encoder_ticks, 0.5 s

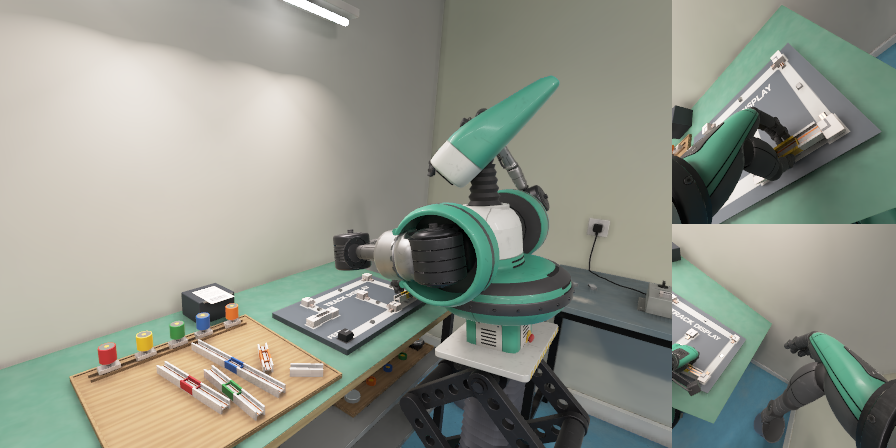R joints 132 88 -64 111 -81 112 -156, 328 -400 1266, 0 0 -100, 100 0 0, 96, tips 15 -12 123, 21 106 124, 4 106 125, -13 107 122, -28 104 102. L joints 84 -12 -94 92 50 -97 102, 338 -202 870, -15 3 -99, -99 1 15, 17, tips 15 -32 123, 23 -64 125, 6 -64 124, -10 -43 56, -22 -42 51. Torso joints 239. Base. Camera -231 833 1351, 64 -74 -21, -75 -66 3
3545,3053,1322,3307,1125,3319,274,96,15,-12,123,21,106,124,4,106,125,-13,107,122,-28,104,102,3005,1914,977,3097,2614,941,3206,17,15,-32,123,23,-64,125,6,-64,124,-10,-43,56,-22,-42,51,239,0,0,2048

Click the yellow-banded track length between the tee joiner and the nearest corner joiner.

3545,3054,1322,3307,1125,3319,274,96,15,-12,123,21,106,124,4,106,125,-13,107,122,-28,104,102,2958,1938,960,3158,2515,938,3248,3,18,-62,110,21,-48,120,5,-48,117,-10,-44,56,-22,-42,51,239,0,0,2048
